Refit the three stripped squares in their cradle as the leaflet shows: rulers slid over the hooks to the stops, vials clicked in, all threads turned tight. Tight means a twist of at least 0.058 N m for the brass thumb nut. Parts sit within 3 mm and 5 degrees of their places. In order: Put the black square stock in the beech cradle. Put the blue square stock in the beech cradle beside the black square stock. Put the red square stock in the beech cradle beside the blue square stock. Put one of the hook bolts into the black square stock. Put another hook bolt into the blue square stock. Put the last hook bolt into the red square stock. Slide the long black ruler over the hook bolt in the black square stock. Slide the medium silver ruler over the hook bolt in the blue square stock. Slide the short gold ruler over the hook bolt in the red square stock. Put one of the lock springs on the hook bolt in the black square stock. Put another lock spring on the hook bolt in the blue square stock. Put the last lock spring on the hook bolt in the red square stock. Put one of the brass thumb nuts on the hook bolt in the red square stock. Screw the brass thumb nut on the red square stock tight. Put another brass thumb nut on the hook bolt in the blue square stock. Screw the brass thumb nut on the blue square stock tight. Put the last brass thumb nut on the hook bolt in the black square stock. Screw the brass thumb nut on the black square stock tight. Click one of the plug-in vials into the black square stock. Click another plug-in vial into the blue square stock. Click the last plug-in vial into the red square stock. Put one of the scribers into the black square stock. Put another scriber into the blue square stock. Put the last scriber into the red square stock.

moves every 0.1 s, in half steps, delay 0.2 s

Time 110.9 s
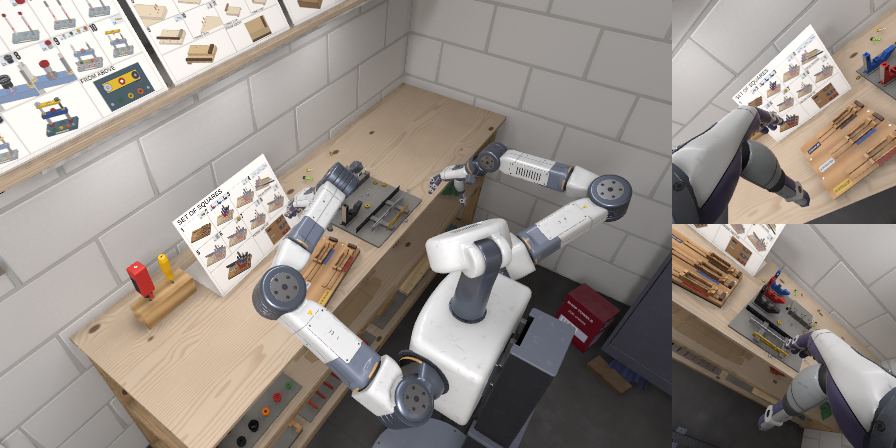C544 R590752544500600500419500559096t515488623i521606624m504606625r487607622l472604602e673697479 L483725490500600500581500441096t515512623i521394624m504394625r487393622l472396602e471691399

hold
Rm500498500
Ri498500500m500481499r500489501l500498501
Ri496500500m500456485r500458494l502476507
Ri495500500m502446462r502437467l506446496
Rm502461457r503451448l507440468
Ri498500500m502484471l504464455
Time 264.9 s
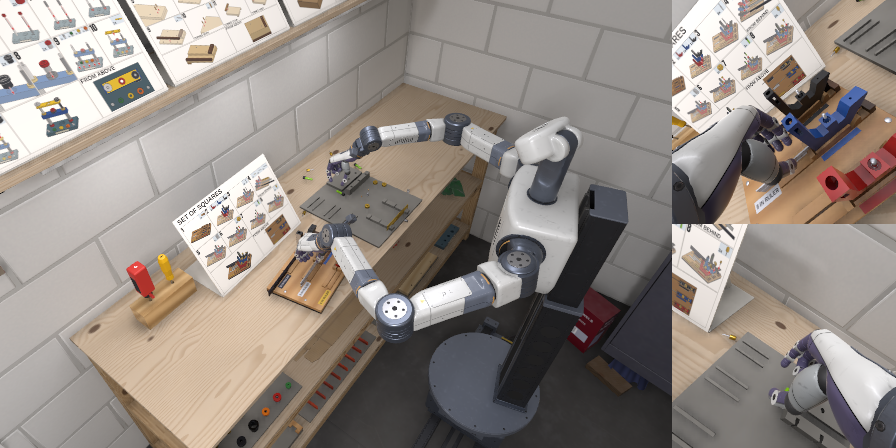C544 R499784605488597477410500544020t515522624i515571625m506544574r490540566l479539559e608738623 L480790512499600505580504440018t515470625i521436625m504437625r488436622l472434610e536743420

L500474500
L500444500
L502408502e496458501
L509392506e495450505
L525386519500502500500e491446513
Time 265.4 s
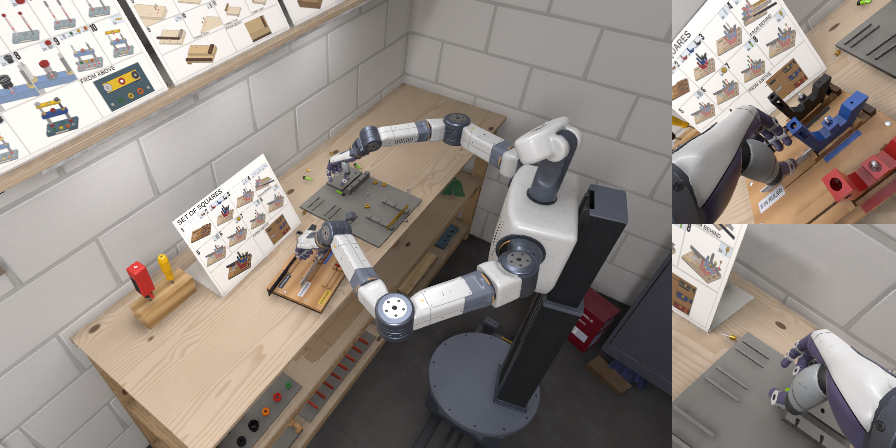C544 R499784605488597477410500544020t515522624i515571625m506544574r490540566l479539559e608738623 L480783512499600505580504440018t515470625i521436625m504437625r488436622l472434610e536740420

L542398535498504500500
L563428553
L581452566498504500500
L590476572498506500500
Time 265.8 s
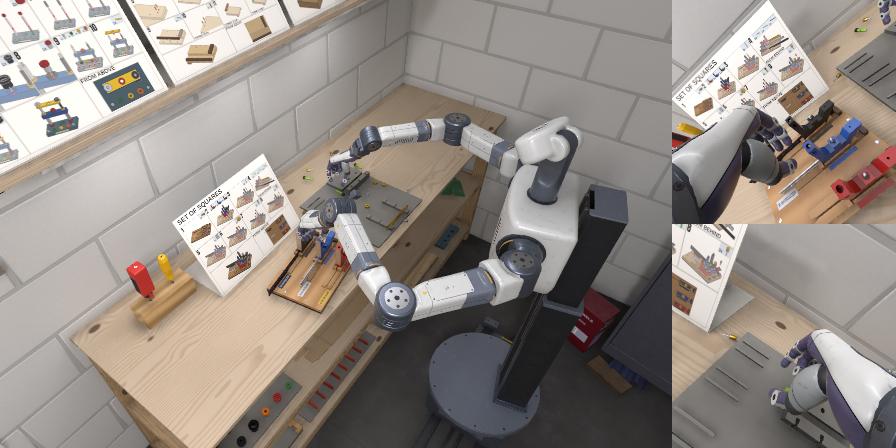C544 R499784605489597477410500544020t515522624i515571625m506544574r490540566l479539559e608738623 L486763517499600505579504439018t515470625i521436625m504437625r488436622l472434610e535731424

L593484577498506500500e490478555
L595492577498506500500
L595496577498506500500
L595500577498506500500
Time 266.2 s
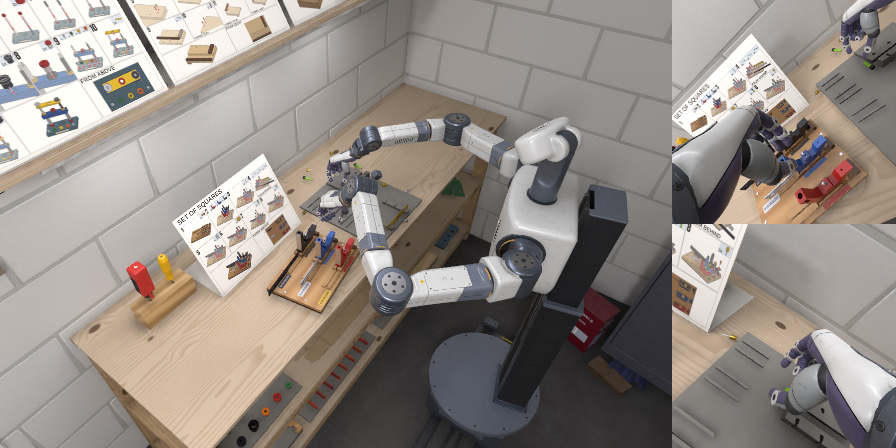C544 R499784605489597477410500544020t515522624i515571625m506544574r490540566l479539559e608738623 L504758531499600504577503436018t515470625i521436625m504437625r488436622l472434610e533727434

L595500577498504500500
L596502575498504500500e499484581
L596504575498506500500e503484582
L596508575498506500500e508484587
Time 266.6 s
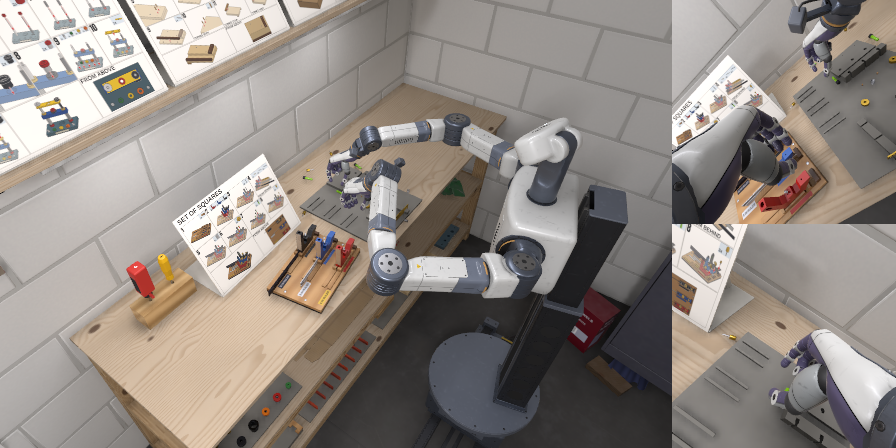C544 R499784605489597477410500544020t515522624i515571625m506544574r490540566l479539559e608738623 L522758546499600502575502434018t515470625i521436625m504437625r488436622l472434610e532725448

L596516575498506500500
L588530574498506500500
L581548566
L562576548498504498500
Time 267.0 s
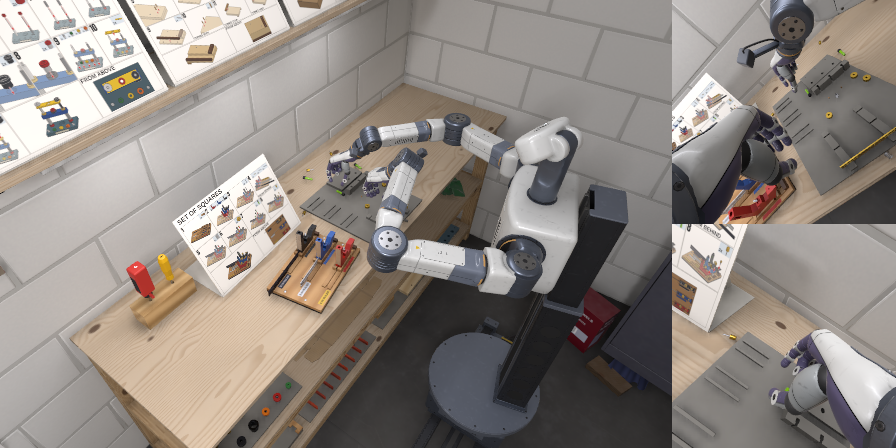C544 R499784605489597477410500544020t515522624i515571625m506544574r490540566l479539559e608738623 L541760560499600501572501431018t515470625i521436625m504437625r488436622l472434610e534723466

L541600532
L517610516e503554519
Re500502500 L507606505e503550507
L502582500
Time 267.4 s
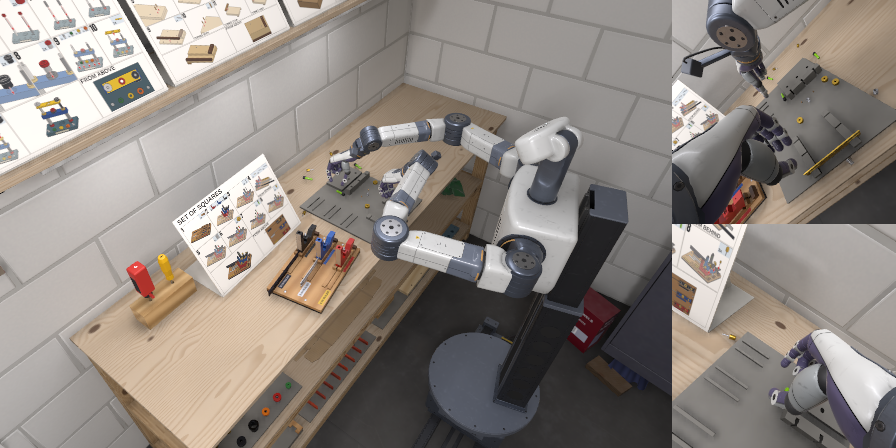C544 R499784605488597477410500544020t515522624i515571625m506544574r490540566l479539559e608738623 L552775569500600500571500429018t515470625i521436625m504437625r488436622l472434610e536732475

L502558500
L500528500
L500512500
L500500500
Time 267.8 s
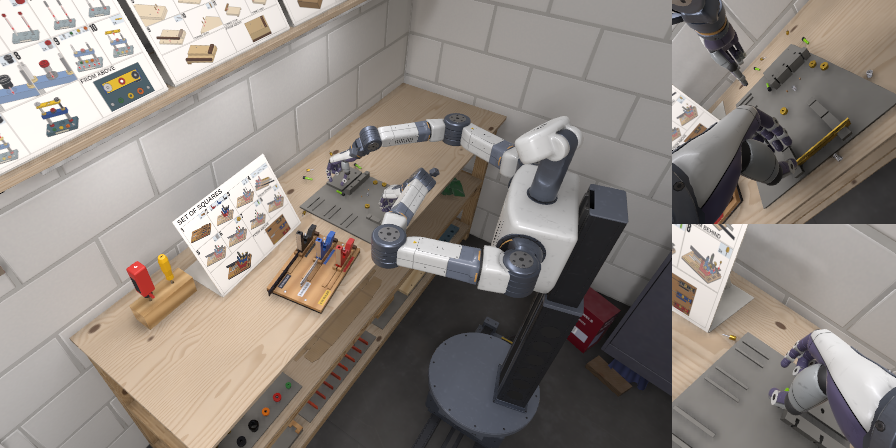C544 R499784605488597477410500544020t515522624i515571625m506544574r490540566l479539559e608738623 L552790570500600500571500429018t515470625i521436625m504437625r488436622l472434610e536738475

hold
hold
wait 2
L498500502
hold
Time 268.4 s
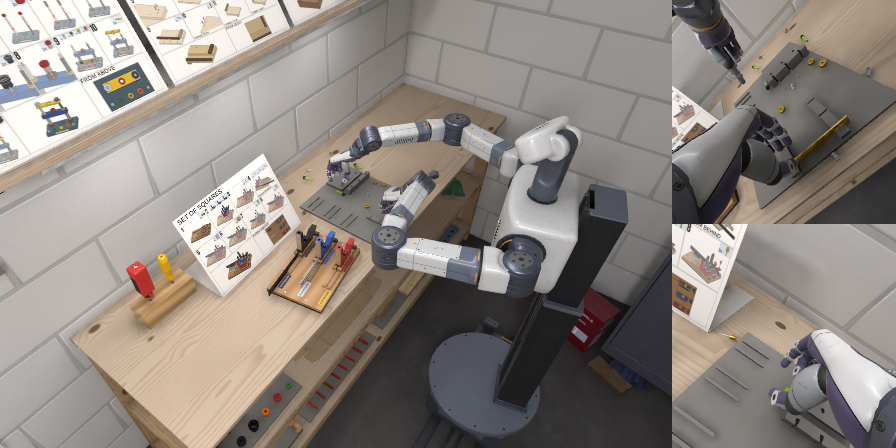C544 R499784605488597477410500544020t515522624i515571625m506544574r490540566l479539559e608738623 L552791570500600500571500429018t515470625i521436625m504437625r488436622l472434610e536738475

hold
hold
L502512498
L503526496
L503534494502500502500
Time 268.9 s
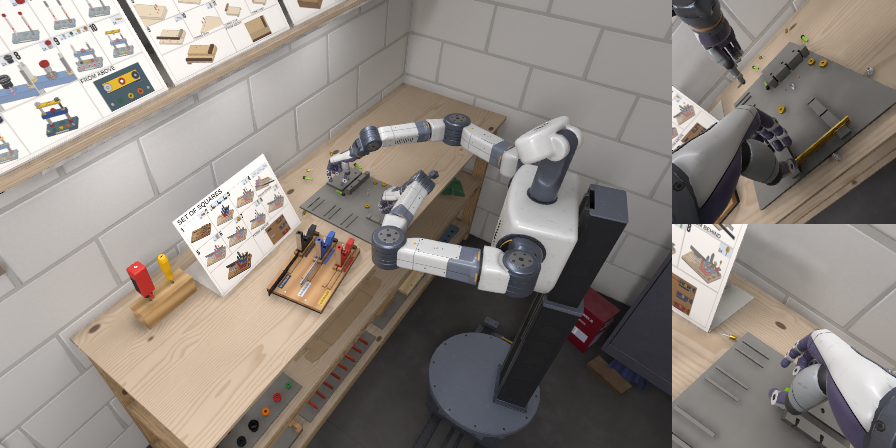C544 R499784605488597477410500544020t515522624i515571625m506544574r490540566l479539559e608738623 L552791570500600500571500429018t515470625i521436625m504437625r488436622l472434610e536739475

L501534494
L503528496
L500522498
L500518500
